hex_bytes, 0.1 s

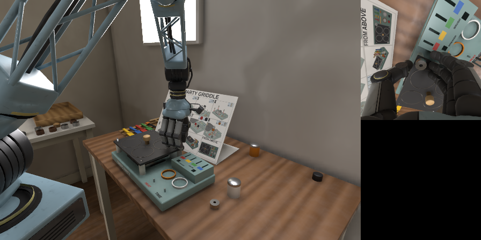R -18 364 759, -2 100 -3, -51 -3 -86, 40, tips 0 -33 176, 30 30 178, 0 31 178, -30 31 178. Base. Camera 484, -1 34 94, 100 3 0

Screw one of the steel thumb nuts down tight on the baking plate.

80080080080180B6D8D8380082C8008007C98008007D68008007D6800800800800
